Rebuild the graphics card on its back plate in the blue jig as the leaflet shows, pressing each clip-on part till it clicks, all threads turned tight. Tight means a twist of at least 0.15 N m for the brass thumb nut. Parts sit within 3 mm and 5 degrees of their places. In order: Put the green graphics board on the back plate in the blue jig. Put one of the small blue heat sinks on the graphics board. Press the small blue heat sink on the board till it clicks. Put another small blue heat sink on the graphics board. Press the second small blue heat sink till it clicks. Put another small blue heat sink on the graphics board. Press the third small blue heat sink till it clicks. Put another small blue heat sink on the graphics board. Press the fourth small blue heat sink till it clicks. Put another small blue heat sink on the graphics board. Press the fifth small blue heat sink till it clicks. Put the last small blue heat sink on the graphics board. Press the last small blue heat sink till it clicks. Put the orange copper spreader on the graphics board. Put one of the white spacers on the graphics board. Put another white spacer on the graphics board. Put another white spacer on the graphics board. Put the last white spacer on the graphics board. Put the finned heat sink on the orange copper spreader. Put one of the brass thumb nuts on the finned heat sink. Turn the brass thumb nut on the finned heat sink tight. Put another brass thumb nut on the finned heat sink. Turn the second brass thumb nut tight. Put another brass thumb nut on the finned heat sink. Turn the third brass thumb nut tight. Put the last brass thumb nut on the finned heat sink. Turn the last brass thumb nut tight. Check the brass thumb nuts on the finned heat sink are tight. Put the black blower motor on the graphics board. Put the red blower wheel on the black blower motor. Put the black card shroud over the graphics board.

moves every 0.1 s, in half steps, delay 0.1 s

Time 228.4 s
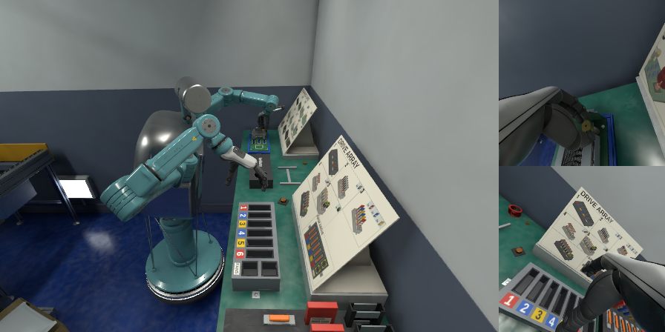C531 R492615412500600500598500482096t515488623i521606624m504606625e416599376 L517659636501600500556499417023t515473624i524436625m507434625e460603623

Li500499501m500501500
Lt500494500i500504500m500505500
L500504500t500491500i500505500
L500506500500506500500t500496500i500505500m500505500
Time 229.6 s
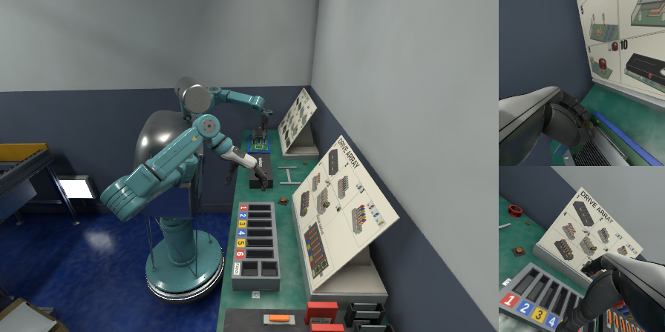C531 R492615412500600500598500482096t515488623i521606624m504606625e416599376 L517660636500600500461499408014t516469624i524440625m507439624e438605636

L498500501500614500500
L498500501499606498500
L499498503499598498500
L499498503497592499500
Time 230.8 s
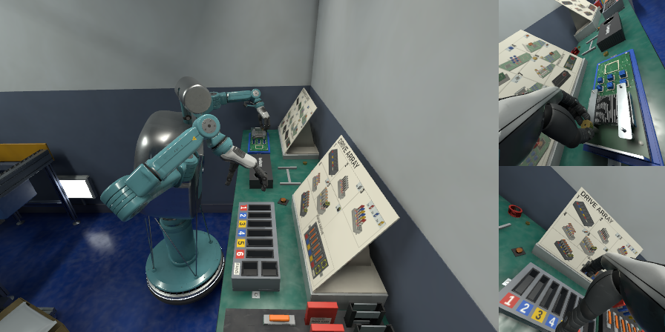C531 R492615412500600500598500482096t515488623i521606624m504606625e416599376 L517660636500600500441500581014t516468624i524439625m506439625e439612637

L502498499500500500500
Lt498492498i499504499m500504499
Lt499496499i500502500m500502500
L501496502500496500500t500499500i500499500m500499500
L501496502500472500500t500501500
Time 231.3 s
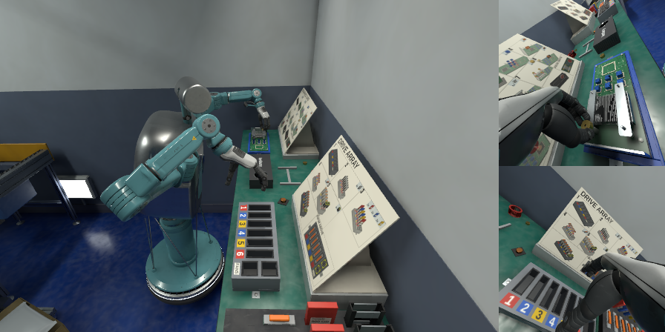C531 R492615412500600500598500482096t515488623i521606624m504606625e416599376 L517660636500600500441500581016t516469624i524439626m506438626e439612637

L501496502500432500500i500498500m500498500
L500494500500404500500t500502500i500498500m500497500
L499494498500398500500i500498500
L499496498499402498500
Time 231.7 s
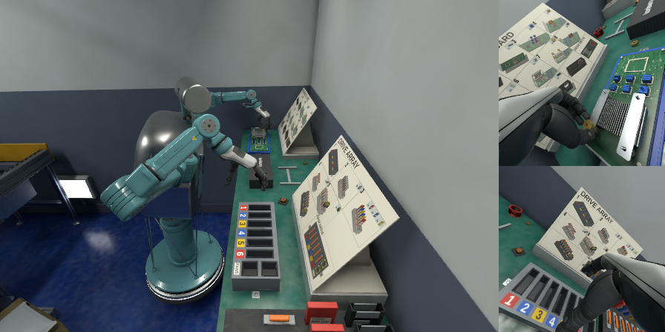C531 R492615412500600500598500482096t515488623i521606624m504606625e416599376 L517659636499600500410499543020t516471624i524436626m506436625e428613640

L501498497499406498500t500501500i500498500m500499500
L500500500500406500500m500499500
L502500499500404500500t499501500
L503500501500396500500i500499500e533482494
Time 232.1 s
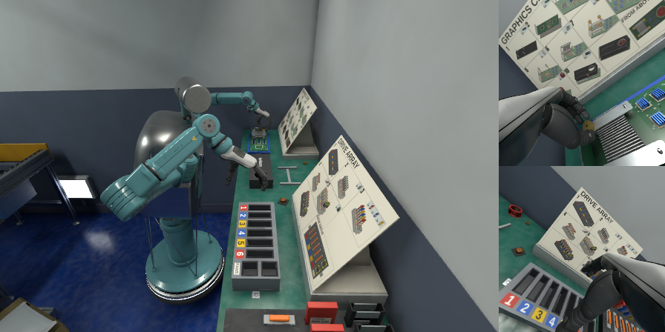C531 R492615412500600500598500482096t515488623i521606624m504606625e416599376 L517659636499600500403499477022t516472624i524435625m506434625e421613641

L503500501500390500500
L501500502502384499500t500501500
L501502502500380500500e594474469
L501500502500376500500
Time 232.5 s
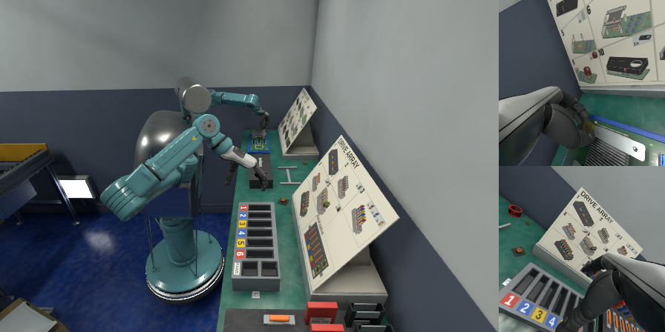C531 R492615412500600500598500482096t515488623i521606624m504606625e416599376 L518659636501600499458499409024t515473624i524434625m506434625e437608637

L499500503501376502500
L498504501502376504500e605490441
L499508498500382504500e594476433
L499504498501420502500e562476450
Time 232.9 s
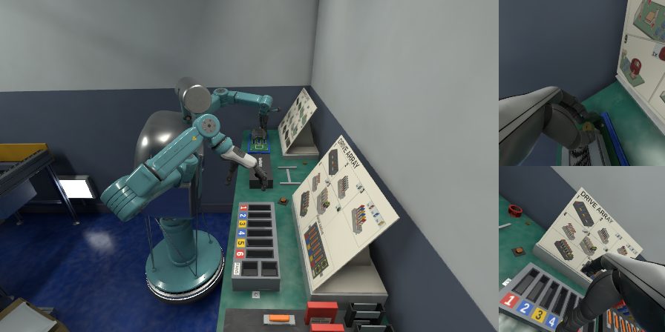C531 R492615412500600500598500482096t515488623i521606624m504606625e416599376 L518659636501600499542499409023t515473624i524436625m506434625e457604626

L500500500500466500500
Li500497501
hold
L500502500
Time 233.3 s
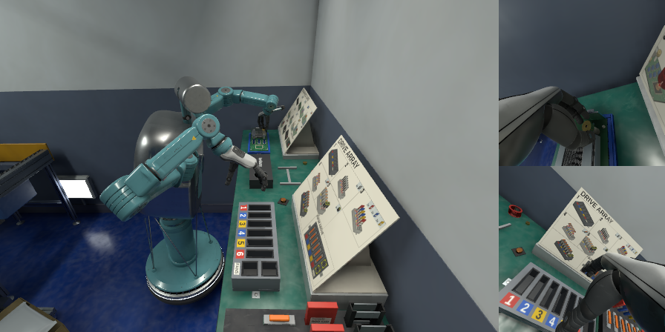C531 R492615412500600500598500482096t515488623i521606624m504606625e416599376 L517659636501600500555499417023t515473624i524435625m506434625e460603623

L498504501t500494500i500504500m500505500
L498508501i500505500
L500510500500504500500i500505500
L500506500500510500500t500500499i500505500m500505500
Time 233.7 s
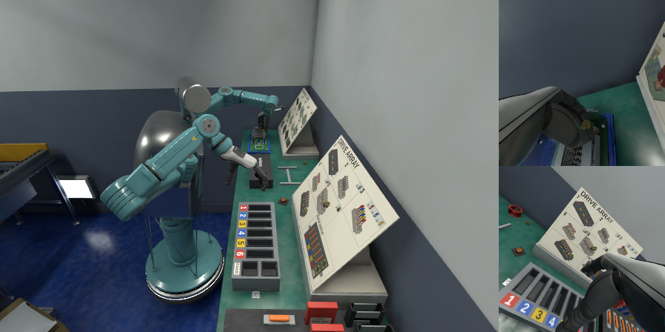C531 R492615412500600500598500482096t515488623i521606624m504606625e416599376 L517660636501600500555499417017t515470625i524438626m506438625e460603623

L500502500500528500500t501492498i500503499m500503499
L501502502500556500500t501484495i499507497m500506497
L502502499500576500500t501475491i498510495m500509495
L500502500500582500500t500477492i498510496e441496538
